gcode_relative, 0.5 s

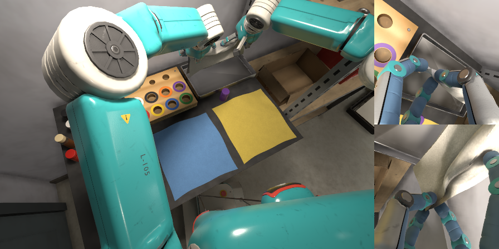R 687 -51 182, 53 -14 -83, 84 20 50, 0, tips 0 -9 121, 75 0 122, 0 5 120, -23 0 123. L 632 140 182, 53 0 -85, 83 19 52, 0, tips 0 6 120, 23 0 124, 0 -7 119, -76 0 122. Base. Camera 157 237 642, 40 -8 -91, -12 -99 4

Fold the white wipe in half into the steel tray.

T1 G91 G1 X52.5 Y-14.4 Z-22.4 A-0.5 B-9.2 C3.2 S0.0
T2 G91 G1 X37.5 Y-18.4 Z-17.1 A0.1 B-6.1 C4.1 S0.1
